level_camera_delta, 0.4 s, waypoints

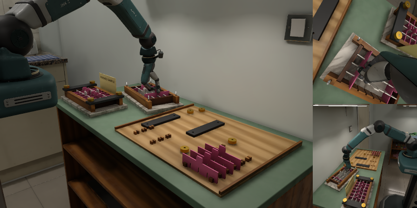R 9 357 1236, 62 75 23, -73 66 -18, 0, tips 36 58 116, 20 45 119, 5 40 110. Base. Camera 1254, 0 33 94, 100 1 0

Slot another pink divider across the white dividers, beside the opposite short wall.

R500504504500500500500t494502500i500497499m500500500 B500500500
